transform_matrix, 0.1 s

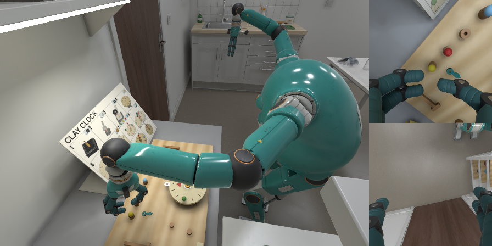R 386 -471 263, 0 0 -100, 0 100 0, 126, tips 0 -75 146, 12 74 147, -12 74 147. L 502 621 79, 5 7 -100, -64 -76 -9, 18, tips 0 18 129, 12 -17 131, -12 -17 131. Base. Camera 208 841 645, 30 -73 -61, -93 -36 -3
right matrix: -1.000 0.001 0.001 0.386 0.001 1.000 0.000 -0.471 -0.001 0.000 -1.000 0.263; gripper: 0.126; thumb: 0.000 -0.075 0.146; index: 0.012 0.074 0.147; middle: -0.012 0.074 0.147
left matrix: 0.767 -0.639 0.053 0.502 -0.642 -0.764 0.069 0.621 -0.004 -0.087 -0.996 0.079; gripper: 0.018; thumb: 0.000 0.018 0.129; index: 0.012 -0.017 0.131; middle: -0.012 -0.017 0.131
base: 0.000 0.000 0.000

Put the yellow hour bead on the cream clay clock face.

right matrix: -1.000 0.002 0.000 0.386 0.002 1.000 -0.001 -0.471 0.000 -0.001 -1.000 0.263
left matrix: 0.767 -0.639 0.053 0.502 -0.642 -0.764 0.070 0.621 -0.004 -0.087 -0.996 0.053; index: 0.012 -0.017 0.130
